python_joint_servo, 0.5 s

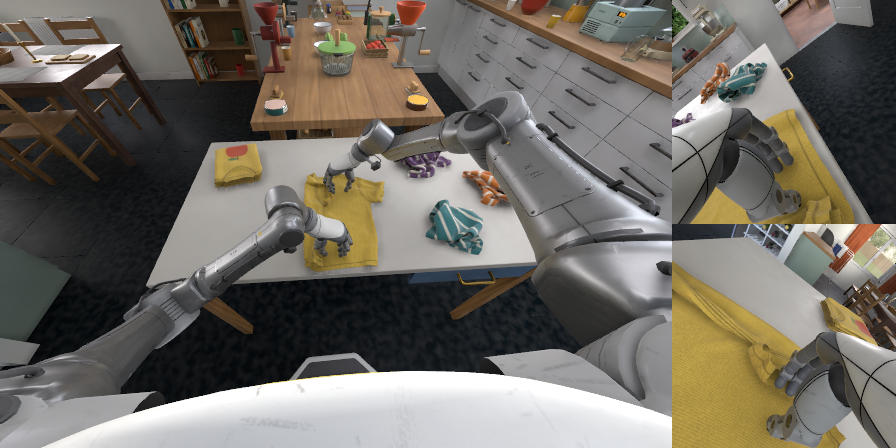R joints 83 32 -122 53 -5 42 84, 725 -72 829, 0 0 -100, 8 100 0, 32, tips 15 27 134, 25 75 136, 6 75 135, -11 76 132. L joints 30 23 -47 122 52 -81 -13, 463 -26 828, 0 0 -100, -6 100 0, 30, tips 15 -28 135, 25 -74 135, 6 -74 136, -11 -74 131. Torso joints 722. Base. Camera 131 -7 1412, 60 -5 -80, -9 -100 0
right.servo_j([1.456, 0.564, -2.128, 0.933, -0.088, 0.734, 1.460])
right.gripper.move(0.032)
right.move_thumb(0.015, 0.027, 0.134)
right.move_index(0.025, 0.075, 0.136)
right.move_middle(0.006, 0.075, 0.135)
right.move_ring(-0.011, 0.076, 0.132)
left.servo_j([0.525, 0.403, -0.814, 2.123, 0.911, -1.422, -0.233])
left.gripper.move(0.030)
left.move_thumb(0.015, -0.028, 0.135)
left.move_index(0.025, -0.074, 0.135)
left.move_middle(0.006, -0.074, 0.136)
left.move_ring(-0.011, -0.074, 0.131)
torso.move(0.722)
base.move(0.000, 0.000, 0.000)

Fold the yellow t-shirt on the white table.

right.servo_j([1.453, 0.573, -2.127, 0.935, -0.090, 0.740, 1.455])
right.gripper.move(0.031)
right.move_thumb(0.014, 0.027, 0.134)
right.move_index(0.025, 0.074, 0.135)
right.move_middle(0.006, 0.074, 0.135)
right.move_ring(-0.011, 0.075, 0.132)
left.servo_j([0.530, 0.393, -0.820, 2.118, 0.904, -1.423, -0.228])
left.move_thumb(0.014, -0.027, 0.135)
left.move_index(0.025, -0.073, 0.135)
left.move_middle(0.006, -0.073, 0.135)
